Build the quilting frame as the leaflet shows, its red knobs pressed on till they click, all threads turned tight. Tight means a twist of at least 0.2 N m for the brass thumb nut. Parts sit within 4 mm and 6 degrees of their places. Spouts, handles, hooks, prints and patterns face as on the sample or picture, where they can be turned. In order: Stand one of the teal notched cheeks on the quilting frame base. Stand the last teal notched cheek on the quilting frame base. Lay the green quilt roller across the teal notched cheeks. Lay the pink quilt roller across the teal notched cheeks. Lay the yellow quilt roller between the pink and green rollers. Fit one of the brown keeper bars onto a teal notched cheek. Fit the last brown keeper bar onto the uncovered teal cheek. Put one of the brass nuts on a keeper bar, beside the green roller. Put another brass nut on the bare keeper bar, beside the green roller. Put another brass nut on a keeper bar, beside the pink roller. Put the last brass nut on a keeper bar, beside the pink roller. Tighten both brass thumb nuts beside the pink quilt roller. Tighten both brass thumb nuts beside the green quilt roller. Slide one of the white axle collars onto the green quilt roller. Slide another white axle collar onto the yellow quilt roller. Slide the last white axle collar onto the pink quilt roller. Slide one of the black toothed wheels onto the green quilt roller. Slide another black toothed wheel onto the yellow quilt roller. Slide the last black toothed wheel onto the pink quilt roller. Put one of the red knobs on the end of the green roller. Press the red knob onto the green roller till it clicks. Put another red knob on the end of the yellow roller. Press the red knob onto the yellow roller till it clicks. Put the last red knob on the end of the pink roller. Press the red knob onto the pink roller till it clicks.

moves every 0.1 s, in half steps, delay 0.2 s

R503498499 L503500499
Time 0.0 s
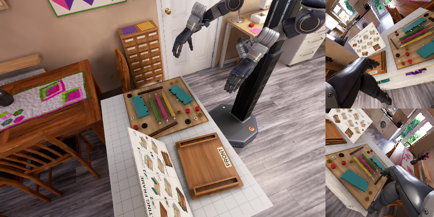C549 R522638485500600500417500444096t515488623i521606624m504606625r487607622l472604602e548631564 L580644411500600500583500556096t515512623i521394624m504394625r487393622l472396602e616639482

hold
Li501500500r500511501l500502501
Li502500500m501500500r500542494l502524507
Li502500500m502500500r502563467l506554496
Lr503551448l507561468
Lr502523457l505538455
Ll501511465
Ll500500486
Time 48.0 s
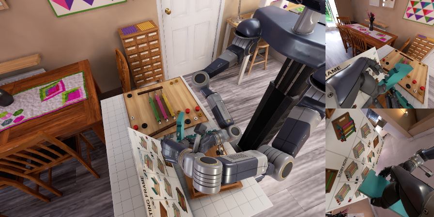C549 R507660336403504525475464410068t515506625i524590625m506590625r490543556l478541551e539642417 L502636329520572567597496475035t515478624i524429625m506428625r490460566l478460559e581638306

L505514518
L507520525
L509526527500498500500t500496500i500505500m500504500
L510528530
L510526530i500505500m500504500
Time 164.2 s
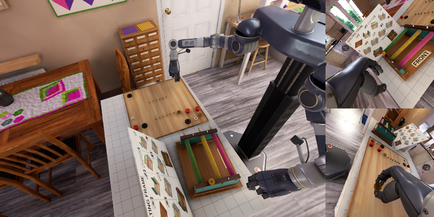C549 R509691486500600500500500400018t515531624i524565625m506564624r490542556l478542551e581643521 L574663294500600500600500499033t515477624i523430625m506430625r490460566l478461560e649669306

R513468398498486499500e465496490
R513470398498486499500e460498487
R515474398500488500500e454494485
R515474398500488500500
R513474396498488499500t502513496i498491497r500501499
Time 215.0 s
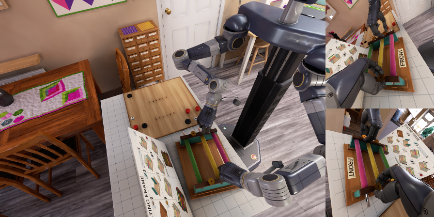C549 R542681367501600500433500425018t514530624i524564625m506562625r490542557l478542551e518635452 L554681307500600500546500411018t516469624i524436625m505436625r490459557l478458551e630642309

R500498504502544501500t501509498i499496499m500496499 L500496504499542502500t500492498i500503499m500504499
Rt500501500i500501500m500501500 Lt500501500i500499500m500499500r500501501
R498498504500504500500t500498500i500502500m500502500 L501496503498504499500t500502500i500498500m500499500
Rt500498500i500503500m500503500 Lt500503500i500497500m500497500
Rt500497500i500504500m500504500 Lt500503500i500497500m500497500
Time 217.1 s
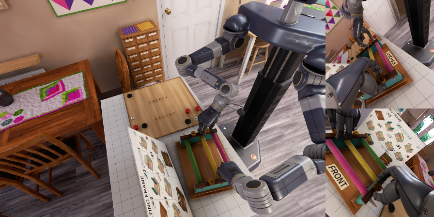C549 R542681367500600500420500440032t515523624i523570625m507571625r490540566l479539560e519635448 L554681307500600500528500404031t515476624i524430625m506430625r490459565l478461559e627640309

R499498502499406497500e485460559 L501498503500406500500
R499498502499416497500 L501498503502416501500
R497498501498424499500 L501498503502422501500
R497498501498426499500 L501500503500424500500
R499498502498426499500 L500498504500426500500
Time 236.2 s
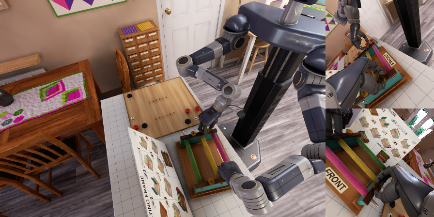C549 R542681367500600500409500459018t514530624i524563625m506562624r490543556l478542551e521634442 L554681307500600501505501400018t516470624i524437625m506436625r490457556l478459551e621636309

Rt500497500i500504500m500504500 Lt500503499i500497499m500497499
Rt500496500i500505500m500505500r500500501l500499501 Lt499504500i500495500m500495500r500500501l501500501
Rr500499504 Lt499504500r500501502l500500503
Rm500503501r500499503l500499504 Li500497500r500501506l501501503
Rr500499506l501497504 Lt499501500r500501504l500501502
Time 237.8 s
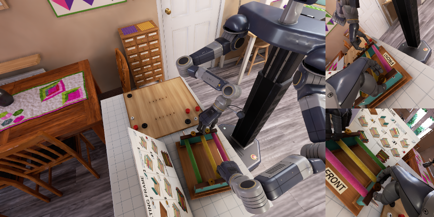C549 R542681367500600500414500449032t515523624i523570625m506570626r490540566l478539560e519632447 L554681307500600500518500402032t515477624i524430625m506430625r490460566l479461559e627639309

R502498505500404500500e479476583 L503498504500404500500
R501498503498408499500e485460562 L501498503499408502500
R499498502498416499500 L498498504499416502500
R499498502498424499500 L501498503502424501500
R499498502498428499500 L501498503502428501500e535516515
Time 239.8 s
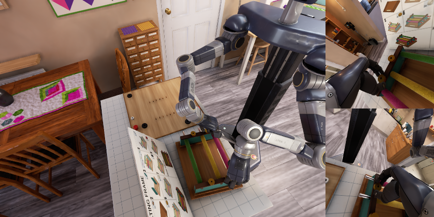C549 R542681367500600500599500489019t515531624i524564625m506565625r490540564l479539558e519630444 L554681307500600500545500589022t515472624i524436626m506434625r490460566l479461559e639660319

R501498503500602500500 L503498504500606500500t501481494r500500497l501500497
R501498503498600499500r500500497l500500498e486486575 L501498503499602502500i499509498r500500497l501499498
R501498503498588499500r500501497l500500498 L500496500501590503500t499483495m500510497r500500497l501499498
R499498502498578499500 L500498500502580501500r500500497l500500498
R499498502500574500500 L499498502500576500500t499482494r500500497l500500498
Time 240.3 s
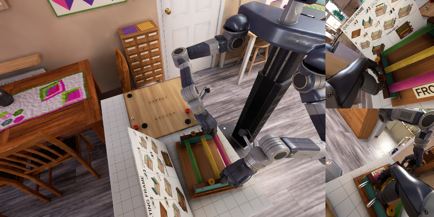C549 R542681367500600500555500416018t515531624i524563625m506565625r490540560l479539554e514628465 L554681308501600500598499521018t517469624i524437625m505436625r491460562l479460555e653655317

R499498502500572500500r500501498l500501499e496478503 L501498503499574502500
R499500502500572500500 L501498503501572503500m500508496r499499498l500499498
R501500503500574500500 L501498503500576500500
R499498502500580500500r499501499l500501499 L499498502498584499500e438460477
R499498502500588500500 L499498502500588500500t498482494r500499499l500499499
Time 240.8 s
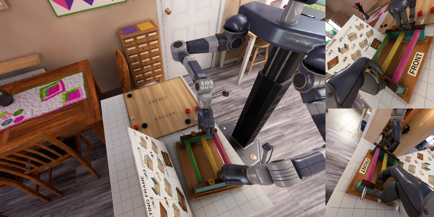C549 R542681367500600500497500400018t515531624i524563625m506565625r490541557l479540552e513623466 L554681308500600500591500459018t517470624i524438625m506437625r490460558l479460553e648651313

R499498502500596500500e515518423 L501498503500596500500
R497498501500596500500 L501498503500598500500
R497498501499578502500 L498496504500580500500m500509497r500499499
R498498504499556502500t502514496i498494499m499493498r500501500e520506445 L500496504500556500500t499487496i499506498m500507498
R498498504500530500500t501504499i500499500m500498499r500501500 L500498504498530499500t500496499i500502499m500502499
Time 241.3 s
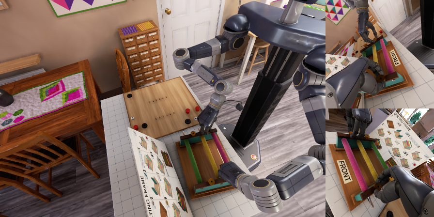C549 R542681367501600500420501440018t515531624i524563624m506564625r490542556l478541551e518629446 L554681307500600501522501402018t516470624i524438625m506436625r490459557l478458551e624638309

R498498504500510500500t500499500i500501500m500501500r500499500 Lt500501500i500499500m500499500r500501501
Rt500499500i501503500m501503500r500499500 Lt500502500i500498500m500498500
Rt500498500i500504500m500504500 Lt499503500i500497500m500497500
Rt500497500i500504500m500505500 Lt499504500i500495500m500496500l500500501
Ri500502500m500503500 Lt499504500i500495500r500500503l500501501
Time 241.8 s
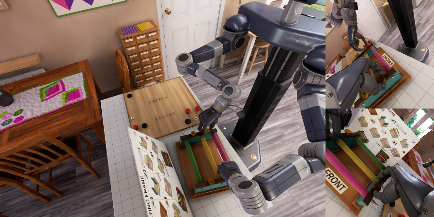C549 R542681367500600500410500457022t515528624i524564625m506565625r490542556l478541551e519629442 L554681307500600501503501400022t516472624i524436625m506435625r490459557l478458551e620637309

Ll501502505
Rt500498500i500501500r500500503l500500502 Lm500499500l500501503
Ri499502500r500499504l500499503 Lr500501505l500501502
Rr500497505l501498506 Ll500500502
Rm500501500r500499506 Li500499500r500500504
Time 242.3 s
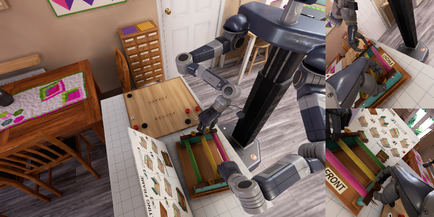C549 R542681367500600500410500457030t515524624i525568625m507570625r490542558l478541552e519629442 L554681307500600500503500400031t515476624i524430625m506430625r490459560l478460555e620637309

Rl500500503 Lr500500502
Rr500501503l500500502 Lr500500502l500500502
Rr500500502l500500502
R501498503500496500500 L501498503499496502500
R501498503500476500500r500500501 L501498503499476502500l501501502e522504495
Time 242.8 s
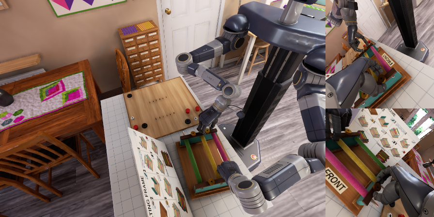C549 R542681367500600500410500457032t515524624i524570625m507571625r490540565l478540558e519629442 L554681307500600500503500400032t515477624i524430625m506430625r490460566l478460558e620637309

R501500503500452500500 L503498504500452500500
R500500504500426500500e476486573 L503498504500426500500
R500498504500410500500 L501498503500406500500
R500496504498408499500e483482581 L501498503500404500500
R503498504498410499500e487464563 L501498503500410500500
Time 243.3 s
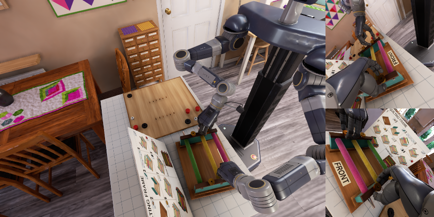C549 R542682367500600501430501429032t515524624i524570625m507571625r490540566l478539559e516627451 L554681307500600500537500407032t515477624i524429625m506430625r490460566l479461560e630641309

R499500502498418499500 L501498503500416500500
R497498501498426499500 L501498503499422502500e552522516
R499498502498430499500 L501498503499428502500
R499498502498428499500 L502498505500428500500
R501498503500426500500 L500498504500426500500
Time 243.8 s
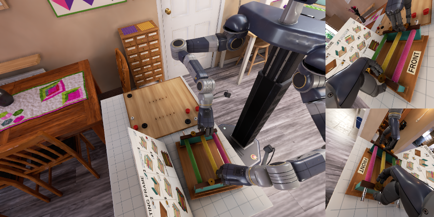C549 R542681367500600501502501400032t515524624i524570625m507571625r490540566l478539559e513620466 L554681307500600500594500465032t515477624i524429625m506430625r490460566l479461560e649650313

R502498501500424500500e512562470 L501500503500422500500
R502500501500416500500 L502500501500414500500
R503500504500406500500 L501498503500404500500
R501498503500400500500 L499498502500398500500e442514501
R501500503500400500500t500503500i500498500m500497500 L500498500500398500500t500498500i500503500m501503500
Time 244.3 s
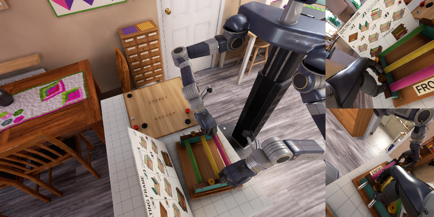C549 R542681367500600501567500426032t515524624i524570625m507571625r490540566l478539559e515631461 L554681308500600500593500536032t515477624i524429625m506430625r490460566l479461560e653655317

R502498501498418499500t500505500i500497500m500495500 L501498503500414500500t500496500i500505500m501505500
R501498503498440499500i500497500m500495500 L501500503498436499500m500505500e438498499
R500498504499466502500t500504500i500497500m500495500 L503498504499464497500t500497500i500505500m500505500
Rt500504500i500496500m500496500 L503496504499490497500t500497500i500504500
R501500503501516503500t500499500m500499500 L501496503500518500500t500495499i499502499m500503499r500500499l500500499
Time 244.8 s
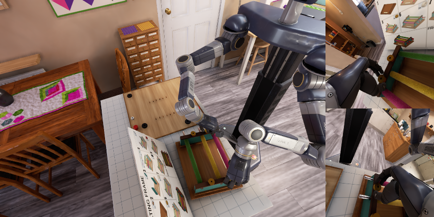C549 R542681367501600500600499500024t515528624i524567625m507566625r490540566l478539559e521630439 L554681307499600500534500594024t515473624i524434625m506435625r490460566l479461560e635658317

R501500503501540503500t500503499i500501500m500498499 L501498503500544500500t501490497i499504498m499505497r500500497l500500497
R500500504500564500500t501512497i499498499m499494498r500500498l501500499e478512563 L501500503500572500500t501486496i499505498m499506497
R500500504498582499500t501516496i499495499m499492497r500500497l501500497 L501498503500594500500i499506498r500500497l501500497
R500500504498590499500t502516495i499493498m499491496 L500498504500602500500t500485496i499508498m500507498r500500497l501499497e565480494
R501498503500590500500t502518494i499492498m500489496r500500497l501500497 L501498503500602500500t500482495i499510498m500509497r500500497
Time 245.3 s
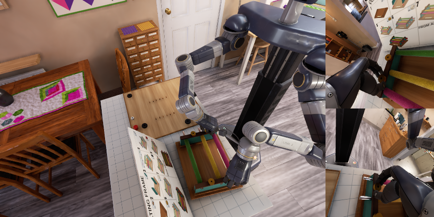C549 R542681367500600501594500467020t515530624i523565625m506565626r490540565l479540559e517632451 L554681307500600500567500574019t516471624i524436625m506437624r490460564l479461557e647657317

R501498503500588500500t501513496i499495498m500491497r500500497e488488561 L502498501502598501500r500500497l500500498
R499498502500584500500m500492497l500500498 L502498501502592501500t500482494i498511497m500509496r500500497l500500498
R499498502498582499500r500500497l500500498 L501498503500590500500l500500498
R501500503498580499500l500500498e504518520 L501498503500590500500
R501498503500580500500r500501497l500501498e516564503 L501498503502590501500r499499498l500499499
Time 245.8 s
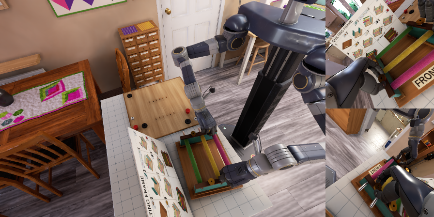C549 R542681367500600501547501412019t516531624i523564625m506565625r490540561l479540555e515631465 L554681307501600500600499500018t516470624i524436625m506438625r491460559l479460554e654651315

R499498502500584500500t501515495i499494498m499491496l500501498e520564481 L501498503502594501500
R499498502500588500500t501518494i499492498m499489495 L501498503499600502500
R499498502500592500500t501519494r500501499l500501499 L501498503499604502500t499482494r500498499l500499499
R497498501499592502500l500501499 L500498504500600500500
R497498501499576502500t501517494i499494498m500490496r499501499 L500496504500582500500e417456497
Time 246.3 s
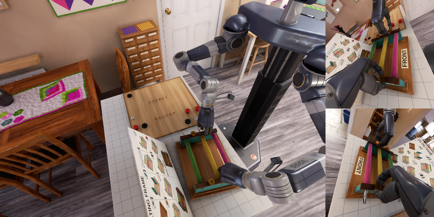C549 R542681367501600500471501404019t515531624i523564624m506564625r490541557l479541552e518641464 L554681307500600500564500423018t516470624i524436625m506438625r490460557l479459552e639644309

R496498503499554502500t501514496i499495499m500492497 L501496503499560502500t499486496i499508498m500507498
R498498504502530501500t501505499i500499500m500497499r500500501 L501496503497532501500t500495499i500503499m500502499
Rt501500500i500501500m500501500r501500501 L500496504498510499500t500501500i500499500m500499500r500501500
Rt501498500i500503500m500502500 Lt500502500i500498500m500498500
R498498504t501498500i500504500m500503500 Lt499503500i500497500m500497500
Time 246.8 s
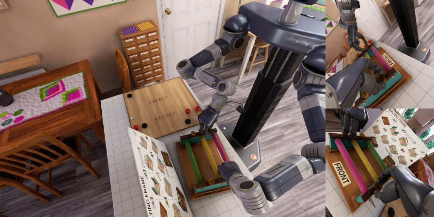C549 R542681367500600500422500437020t514529624i523564625m506565625r490541557l478542551e522644450 L554681307500600500503500400019t516471624i524436625m506437625r490458556l478459551e621635309

Rt500497500i500504500m500504500 Lt499503500i500496500m500496500
Lt499504500i500496500m500495500r500501502l500501504
Ri499500500 Lm500496500r500501506l500501503
Rt500498500i500500501m500501500r500498503l501498502 Ll501502506
Ri500501501r499499504l501497503 Lm501498500l501501504
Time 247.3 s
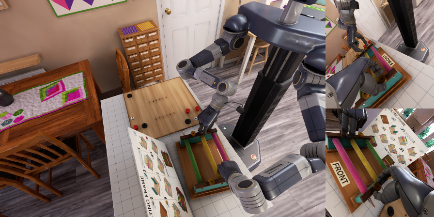C549 R542681367500600500422500438029t515525624i523569625m506569625r491542557l478542551e522644450 L554681308500600500503500400030t516476624i524431625m506432625r490460558l478459553e621635309

Rl500498505 Lr500500502l500500503
Rr500500502 Lr500500502l500500502
Ri500501500r500500502 Lr500500502
Rr500500502l500500502 Lr500500502
Rr500500502 Lr500500502l500500501
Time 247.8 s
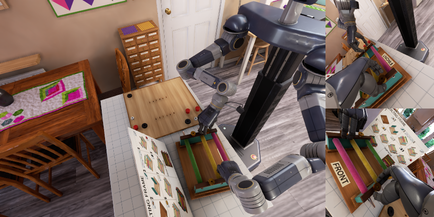C549 R542681367500600500422500438031t515524624i523569626m506570625r490540561l478539556e522644450 L554681308500600500503500400033t515477624i524430625m507429625r490460563l478460558e621635309

R501498503497496501500r500500502l501500502 L501498503500498500500
R501498503498480499500r500500502l501500502e492492521 L501498503500488500500
R501500503500460500500r500500502 L503498504500476500500
R501500503500436500500 L503500504500460500500
R503500504500418500500e483484567 L501500503500448500500
R500498504500412500500 L501498503499444502500
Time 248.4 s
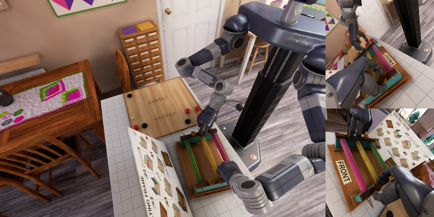C549 R542681367500600500437500422031t515524624i523570626m506570625r490540565l479539559e519643458 L554681307500600500516500401033t515477624i524430625m507429625r490460566l478461560e626638308

R498498504498412499500 L501498503499444502500
R499498502498414499500e489472528 L501498503500446500500e549520504
R500498500498416499500 L501498503500448500500
R500498500498416499500 L502500501500448500500
R502498501498414499500 L501498503500446500500
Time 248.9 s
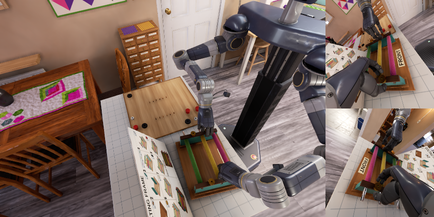C549 R542681368500600501506501400031t515524624i523570626m506570625r490540566l479539559e516637467 L554681308500600500559500419033t515477624i524430625m507429625r490460566l478461560e637643309

R501498503500412500500 L503498504500444500500e539514510
R503498504500408500500 L503498504500444500500
R504498502498418499500 L501498503500450500500
R502498501498436499500e508486442 L501500503500460500500
R501498503500460500500 L501500503500474500500
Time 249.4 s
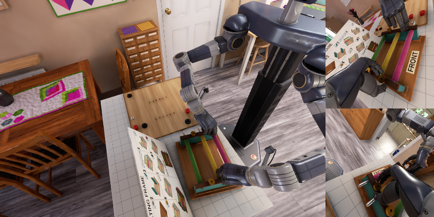C549 R542681367500600500577500436031t515524624i523570626m506570625r490540566l479539559e517637458 L554681307500600500591500459033t515477624i524430625m507429625r490460566l478461560e649648312

R501498503500482500500
hold
L503498504
hold
hold
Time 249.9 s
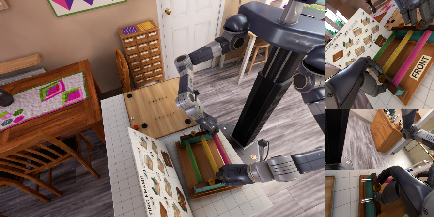C549 R542681367501600500594499465031t515524624i523570626m506570625r490540566l479539559e519635449 L554681307500600500598500479033t515477624i524430625m507429625r490460566l478461560e652650313

hold
R501502503t500509500i501491500m500492500 L501502503t500492500i500509500m500508500
R501506503t500504499i500497499m500498499 L500504504t500489500i500511500m500512500
Rt501513497i499493498m500494498r500500498l500500499 Lt500494500i500503500m500505500
Rt500499500i500499500m500495500r500500501l500500501 Lt500492498i499503498m499503498r500500499l501500499
R503500504t500497501i500501501m500497501r500500501 Lt502481494i498507497m499507496r500500497l501500497
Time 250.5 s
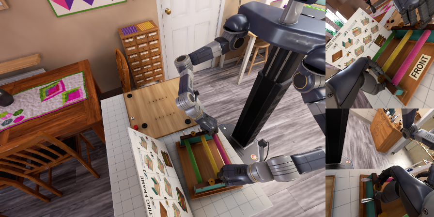C549 R542682367500600500594500465022t515529624i523565625m506565624r490540565l479539559e519636449 L554682308500600500598500479020t515472625i524437626m507436626r490460566l478461560e652650314

Rt501505499i500498500m500500499r500500501l500501500 Lt503471488i498513495m499513493
Rt502519494i499493497m500497497r500500497l500500498 Lt503473489m500513494r500500497
R500500504500502500500l501500497 L499498502500502500500t503473489i498514495m500514494r500500497l500500498
R501498503500516500500t501513496i499495498m500497499r500500497l501500497 L499498502499518502500i498513496r500500497l500500498
R503498504500534500500t502514495i499493498m500495498r500500497 L501498503499536502500r500500497l500500498
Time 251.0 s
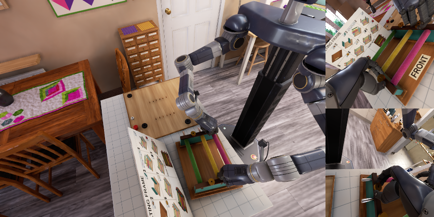C549 R542682367500600500594500465019t515530624i524565625m506564624r490540564l479539559e519636449 L554682308500600501598500478017t516469624i524438624m506436625r490460562l479461557e652650314

R503498504500554500500t503517495i499491498m500493498r500500497l501500498e491506547 L501498503500560500500t501473490r500500497l500499498e462478482
R501498503499568502500r500500497l500500498 L500498504500578500500
R501498503499574502500t506520494m499491497r500500497l500500498 L500498504500584500500t498474489i497515495r500499498l500499498
R501498503500574500500t509522492i498490497m499489496l500500498 L501498503500582500500
R501498503498560499500t511525490i497489496m499487494r500501497l500501498e495490533 L501498503500568500500e435466488
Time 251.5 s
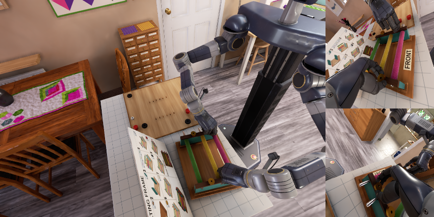C549 R542682367500600500569500428018t510532623i524563625m507565624r491540560l479539555e517637459 L554682307500600500575500434017t519469624i524437625m507437624r491460558l479460553e645647311

R501498503498544499500l500501498 L501498503499550502500t496474489m499512495r499499499l500499498
R501498503500524500500t511524490 L503498504497528501500
R501498503500510500500r499501499l500501499 Lt493474490r499499499
L501498503500502500500
Rt512524491r499502499l500501499 L501498503t492474489r500498499
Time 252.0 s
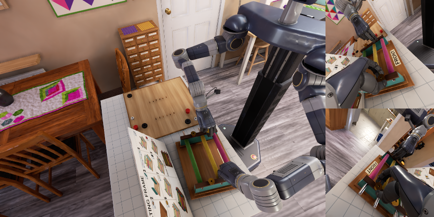C549 R542682367500600500535500406017t511532623i524564625m506564624r491541557l479540552e516636467 L554682308500600500538500407016t521469624i523437625m506438624r490459557l478458551e631640308

hold
R501498503500504500500 L503498504500502500500
R501498503500524500500 L501498503500512500500t491474489m500510496
R501498503500542500500t512525490i498488496 L501498503500522500500
R501496503500532500500 L501498503500518500500
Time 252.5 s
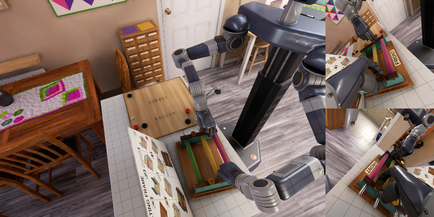C549 R542682367500600500527500404017t512532623i524564625m506564624r490543556l478542551e516636468 L554682307500600501534501406016t520469624i523437625m506438625r490457556l478458551e630640308

Lt490474489
R502498501
Rt513525490
Lt489474489
R501498503500504500500 L500498504498504499500
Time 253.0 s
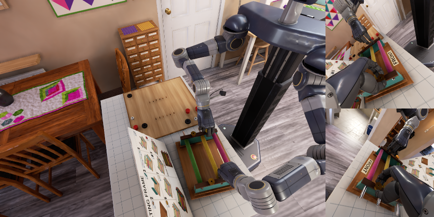C549 R542682367500600500514500401017t511532623i524564625m506564624r490543556l478542551e516636468 L554682307500600501528501404017t519469624i523437625m505438625r490457556l478458551e628639308

R501498503500514500500t514525490i497488496e498492499 L500498504498514499500
R501498503499522502500 L500498504500524500500
R501498503499516502500 L501498503499520502500t488474489i499515495
Rt515526490
hold
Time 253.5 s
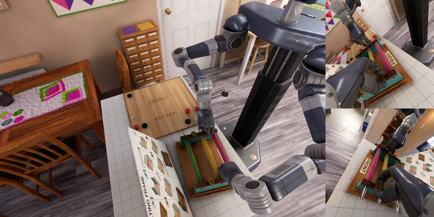C549 R542682367500600500505500400017t512532623i524564625m506564624r490543556l478542551e516635468 L554682307500600500518500402017t519469624i523437625m505438625r490457556l478458551e625638308

hold
R501498503500514500500 Li497512496m501512495
R501498503500524500500 L498498504i497509497m501514494
R502498501498518499500t515526489i497487495
R504498502t515525489i497485495m500491496
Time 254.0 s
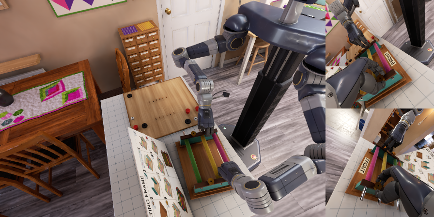C549 R542682367500600500498500400016t513532623i524565625m506562623r490543556l478542551e516635468 L554682307500600500516500401016t516469624i525440625m506436625r490457556l478458551e625637308

hold
hold
R504498502500486500500t512519493i497488497m500494498 L498498504500486500500t495481493i498507498m500511496
R504498502500474500500t504507498i499496499m500498499 L498498504500472500500t497493498i499502499m500504499
R504498502500480500500t499499500i500501500m500501500 L500498504500480500500t500501500i500499500m500499500
Rt499498500i500502500m500502500 Lt501502500i500498500m500498500
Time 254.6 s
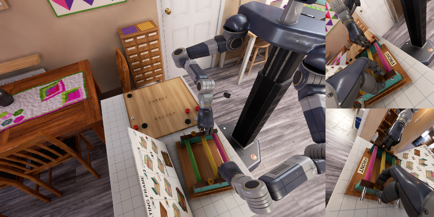C549 R542682367500600500501500400016t514532623i524566625m506561623r490543556l478542551e516635468 L554682307500600500523500403016t515469624i525440625m506436626r490457556l478458551e628639308

R505496503t499497500i500503500m500503500 L499496502t501503500i500497500m500497500
R505494503t500496500i500504500m500504500 L499494502t500503500i500496500m500496500
Rt501494500m501507501r500500503l500499504 L501494503t499505500i500492500m500496500r500502504l500501504
R501496503t502495501i499501500m501507502r500499504l500499503 Li499493500r500501504l500501503
Rm501503502r500498507l501498506 Lr500502507l501502505
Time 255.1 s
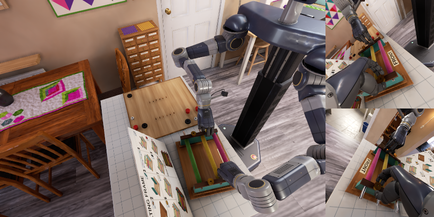C549 R542682367500600500506500400024t513528623i525569625m505565623r490543556l478542551e516635468 L554682307500600500529500404024t516473624i525437625m506432626r490457556l478458551e628639308

Rr500499504l500499503 Lt500501500r500500504l500500503
R501498503r500501503l500500503 L501496503r500500503l500499503
R501488503r500500502l500500502e496488498 L501488503r500500502l500500502e500488496
R501476503500498500500t501498500i500501500m500502500r500500502 L503476504500498500500t500501500i500499500m500499499r500500502
R499464502500494500500 L501464503500492500500
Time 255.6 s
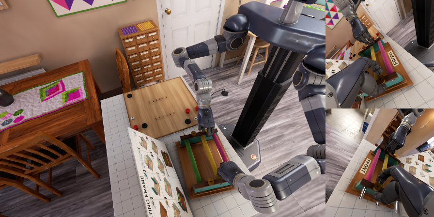C549 R542681367500600500507500400032t514523624i524571625m507570625r490542563l478540557e515633468 L554681308500600500529500404033t515477624i524430625m506430626r490459563l478459557e628638308

R495456502500488500500r500500501l501500501 L499456502500486500500r500500502l500500501
R487464500500476500500r500499501 L497462501500476500500m500499500r500501501
R483476498500468500500 L495472502499468502500r500501501
R481484498500464500500r500499501 L495480502499464502500l501501501
R481490498500462500500 L494482499500462500500e525500499
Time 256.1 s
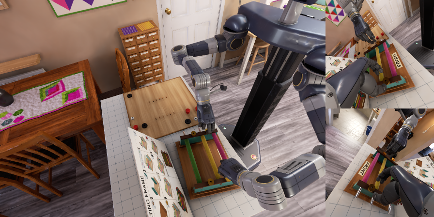C549 R540672367500600500517500401035t515521624i524571625m507572625r490541565l479539559e514630467 L554672307500600500539500408034t515478624i524429625m506429625r490459566l478460558e630636307

R481494498500462500500 L494486499500462500500e523498498
R480494499500464500500 L493488501500464500500
R480494499500464500500 L493488501500464500500
R481496498500462500500e503496470 L493488501500464500500
R481498498500462500500 L493490501499464502500
